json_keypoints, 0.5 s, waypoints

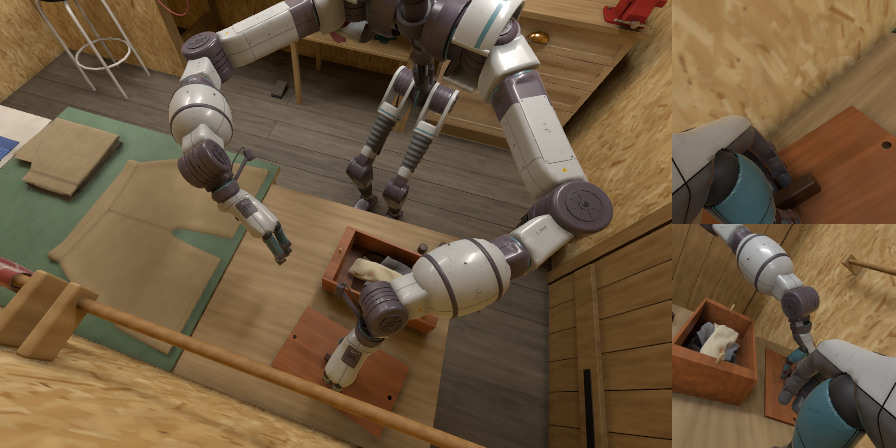R 784 42 959, 4 24 -97, 17 96 24, 52, tips 21 22 153, 30 94 155, 6 94 154. L 898 339 829, 0 0 -100, -99 -10 0, 26, tips 21 -35 154, 30 -82 155, 6 -81 155. Camera 974 356 1690, -40 -27 -88, -59 81 2
{"right": {"points": [778.8, 13.2, 1075.3, 777.6, 7.8, 950.2, 789.7, 76.3, 967.7], "thumb": [21.0, 21.9, 153.1], "index": [29.6, 94.0, 154.7], "middle": [5.7, 94.2, 154.5]}, "left": {"points": [898.1, 339.7, 948.8, 875.1, 336.8, 828.9, 920.6, 341.4, 828.8], "thumb": [21.0, -35.2, 153.8], "index": [29.8, -82.1, 154.9], "middle": [5.6, -80.6, 154.7]}}

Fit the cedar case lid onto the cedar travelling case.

{"right": {"points": [779.7, 13.3, 1075.2, 778.7, 7.6, 950.1, 791.0, 76.0, 967.3], "thumb": [21.0, 21.7, 153.1]}, "left": {"points": [897.4, 340.6, 944.7, 881.7, 338.5, 824.7, 912.4, 341.9, 824.6], "thumb": [21.0, -43.5, 153.1], "index": [29.8, -73.8, 154.2], "middle": [5.6, -75.3, 153.9]}}
